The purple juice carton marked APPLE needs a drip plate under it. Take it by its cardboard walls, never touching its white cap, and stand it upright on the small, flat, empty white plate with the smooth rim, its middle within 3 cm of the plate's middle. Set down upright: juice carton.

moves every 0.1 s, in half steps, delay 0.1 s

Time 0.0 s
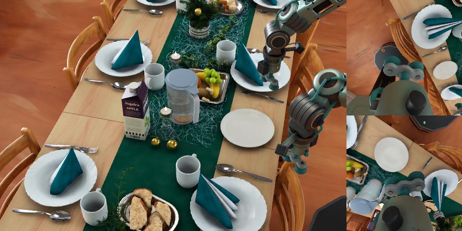C545 R576772554500600500551500414040e631663545 L577757457500600500449500586040e649690441

hold
R498500500 L500500500
R494500501502506502500
R483502504503514504500
R473504509507522507500
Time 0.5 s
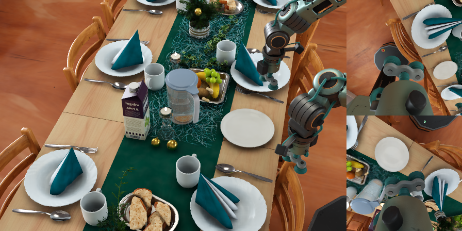C545 R574772555499600501547501412040e630664544 L577757457500600500449500586040e649690441

R460506513509530509500
R450506516511538511500
R438508517512546518500
R429510520514554522500
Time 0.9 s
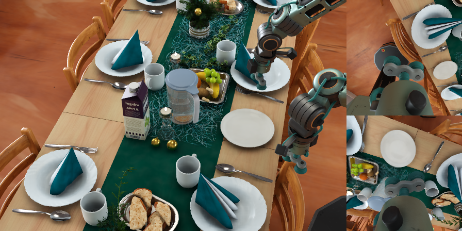C545 R564774558492599510521511403040e624666541 L576757457500600500449500586040e649690441

R421510519513560528500
R413510520512562532500e448528464
R407512519510564537500e444534459
R403512517507568543500e442540461
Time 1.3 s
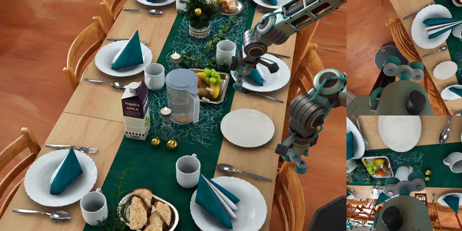C545 R546776562479595525474519405040e612672534 L577757457500600500449500586040e649690441

R400514512502568549500e442544465
R398514510500566552500e442548465
R399516506495562556500e444552465
R401518500491560559500e444556465
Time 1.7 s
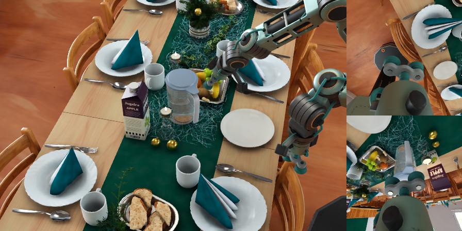C545 R525779564462584539429501429040e600682527 L576757457500600500449500586040e649690441

R404518497484556563500e446560465
R408520491480550562500e451562468
R413522488479544562500e455564470
R422522483475538559500e459562475
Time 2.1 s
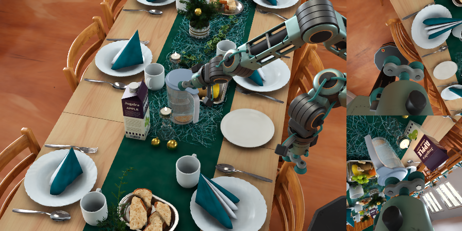C545 R506783563445569547417460462040e590694521 L576757457500600500449500586040e649690441

R428524481473534559500e462562477
R438524479471528555500e466560480
R444524477472524549500e470558480
R454522478473518543500e476552483
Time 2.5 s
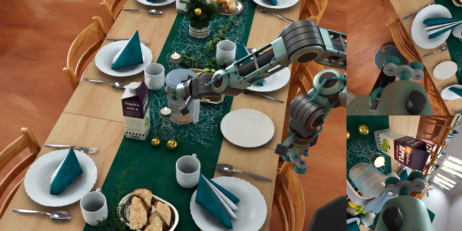C545 R493788559433557548431429488040e584704518 L576757457500600500449500586040e649690441

R462520481475514539500e479548487
R468518484478510534500e485540490
R476514485481508526500e489532493
R483512488486506518500e493524495
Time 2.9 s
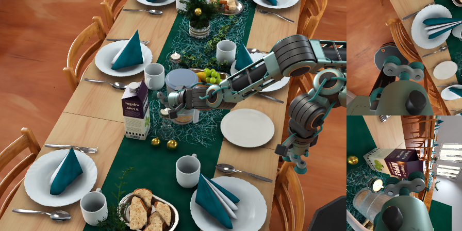C545 R485792555424546546451413508040e580714515 L576757457500600500449500586040e649690441

R489508493490502513500e495516495
R494504497495500505500
R500500498498500502500
hold
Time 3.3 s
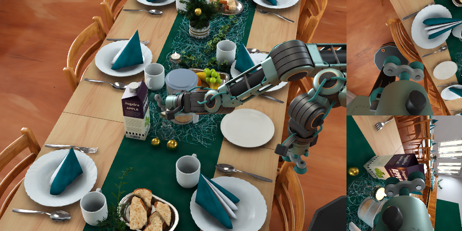C545 R483793554422544545458410514040e578717514 L576757457500600500449500586040e649690441

hold
hold
R492518513502500500460
R485536526502500498500
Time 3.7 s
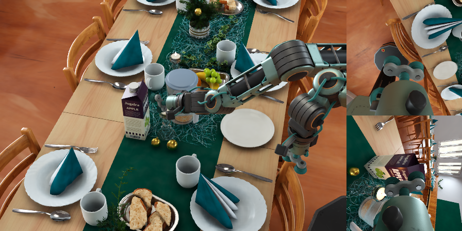C545 R483794555422543545458410514040e578718515 L577757457500600500449500586040e649690441

R480550536
R477552538502500498500
R482546536
R484536532
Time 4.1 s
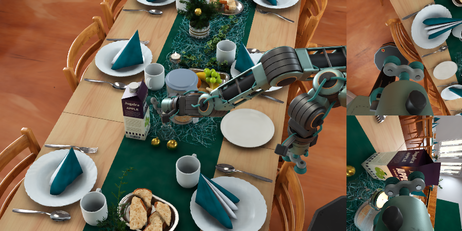C545 R479805562423544546457411513000e572728520 L576757457500600500449500586040e649690441

R479520526
R471510523
R469504521
R472504519
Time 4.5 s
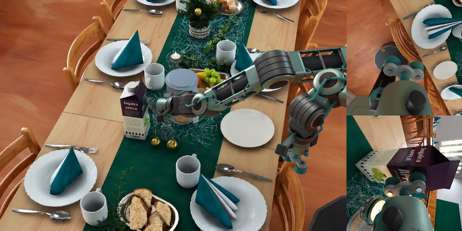C545 R473808567422544546457411513000e569734525 L576757457500600500449500586040e649690441

R474502515
R478502516
R480502512
R487504510
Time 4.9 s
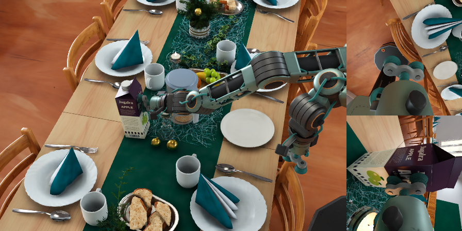C545 R468808570421542545459410512000e567737528 L577757457500600500449500586040e649690441

hold
R500508504
hold
hold
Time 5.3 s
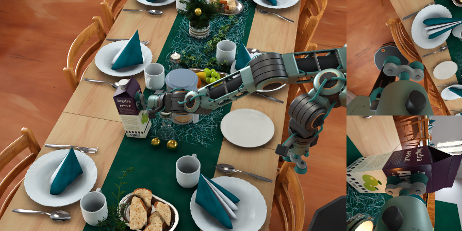C545 R467807570419539545462408512000e567739529 L577757457500600500449500586040e649690441

R506500501501506490500e503496488
R508490497503508492500
R511468493504510497500
R511442491507512505500
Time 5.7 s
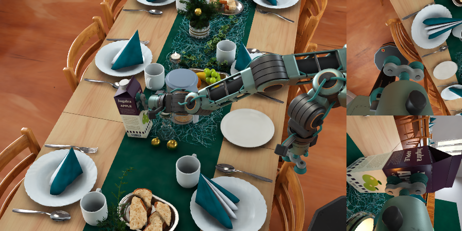C545 R468806570422540548460409512000e568737526 L576757457500600500449500586040e649690441

R512420487510514513500
R516412484512514518500
R514414484514514518500
R512420485514514516500
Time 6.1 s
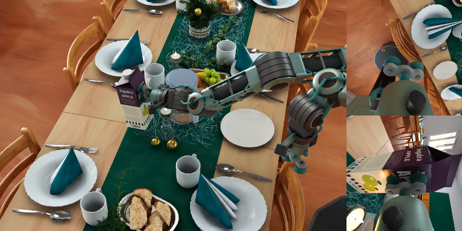C545 R471791567423528557471405509000e571731520 L576757457500600500449500586040e649690441

R512426487512512514500e516490464
R511434489513510512500e514494469
R511448493509508509500 L504498500
R507464495505506507500
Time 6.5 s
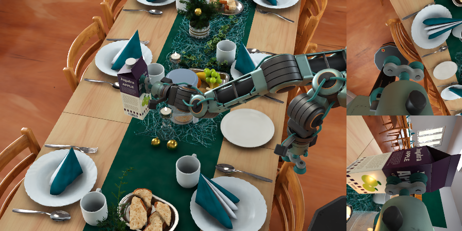C545 R473780565424518563479402503000e574729515 L576757457500600500449500586040e649690441

hold
R502490498504504500500
hold
R504492498504504500500
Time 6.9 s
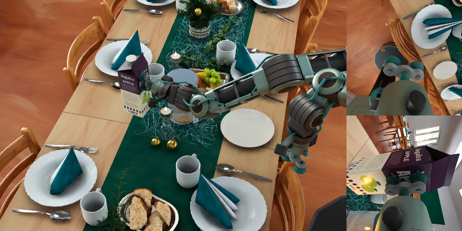C545 R472778565425516564481402503000e574729515 L576757457500600500449500586040e649690441

hold
hold
R502494500502504498500
hold
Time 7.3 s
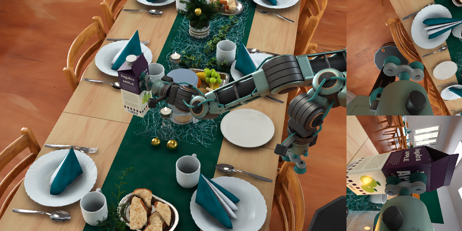C545 R473778565425516564481402502000e574729514 L576757457500600500449500586040e649690441

R504484498502504500500
R506466497502506500500
R511440493502510500500
R515418492502516500500
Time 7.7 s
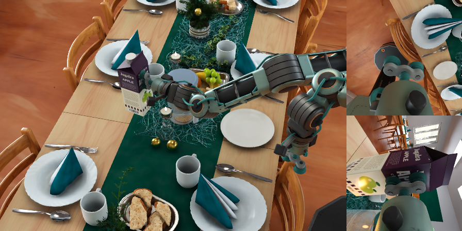C545 R473773565428516567481402502000e575726514 L576757457500600500449500586040e649690441

R525402493502520502500
R537394496504524502500
R556398503504530502500e533456476
R577414511504536502500e536462472
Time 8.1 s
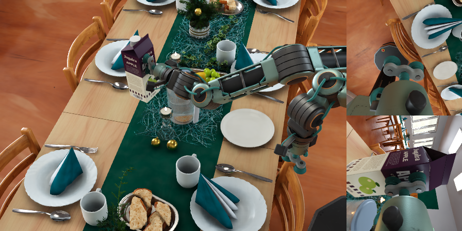C545 R478756564437515576482402504000e579719512 L576757457500600500449500586040e649690441

R594440521504540500500e535468474
R603464528502540500500e531472478
R609482533502540502500e528476481
R611486533504540502500e528480481
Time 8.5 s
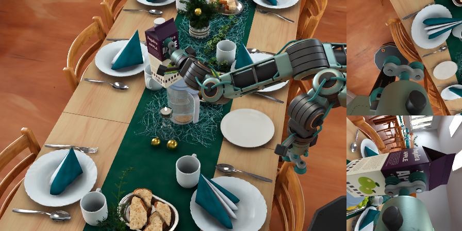C545 R498745568458514590484402508000e586710507 L576757457500600500449500586040e649690441

R613492530504540500500e526482485
R614498526502540500500e522486484
R614514520502542498500e516498484
R608532509502542498500e506512483
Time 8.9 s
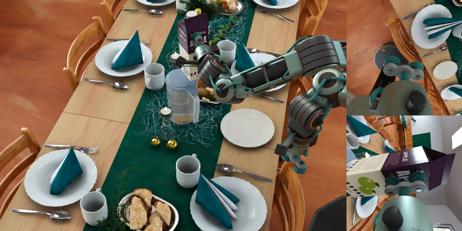C545 R521745574483513598487401511000e591706504 L576757457500600500449500586040e649690441

R599554500502540498500e498526484
R590570493504538500500e490538485
R578582485504534500500e481548488
R573592482502532498500e477556487
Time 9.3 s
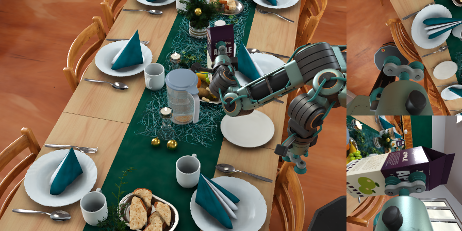C545 R542759573511512599491401513000e590712500 L576757457500600500449500586040e649690441

R567596482502532498500e477562491
R561598481502530498500e476564497
R557598481500528496500e474568499
R554598482500528496500e478572497
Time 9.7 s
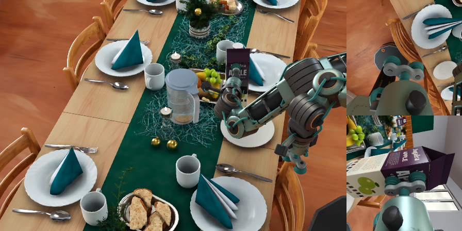C545 R554780569530511595494401514000e585724499 L576757457500600500449500586040e649690441

R550592484502526498500e485576490
R542582487502524498500e491570493
R533564492502520496500e488554501
R527550497502516496500e487542507 Le500502500
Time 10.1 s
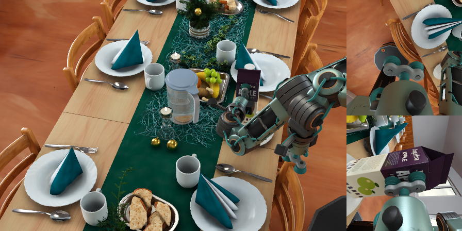C545 R562797566544510589495401513000e582737498 L576757457500600500449500586040e649689441

R518532500500510498500e493528507 Le502510504
R510514501500506498500e500514502 Le503514506
R504494500e502500498 Le502500504
Re502498498
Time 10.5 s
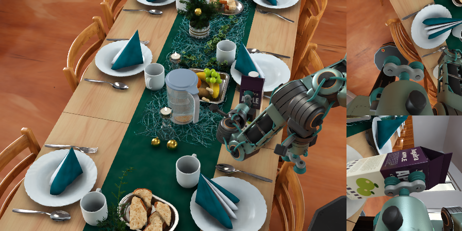C545 R564801566547510588496401514000e581741499 L576757457500600500449500586040e649690441

R504496500500502496500
R502496500
hold
hold
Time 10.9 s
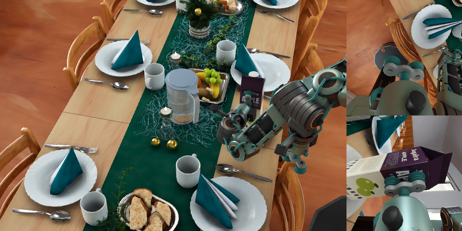C545 R564801566547510588495401514000e581741499 L576757457500600500449500586040e649690441

hold
hold
R504494502
hold
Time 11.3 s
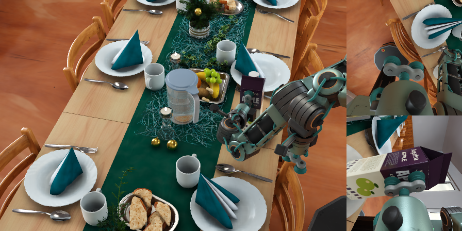C545 R564801566547510588495401514000e581741499 L576757457500600500449500586040e649690441

hold
R504496500
hold
hold
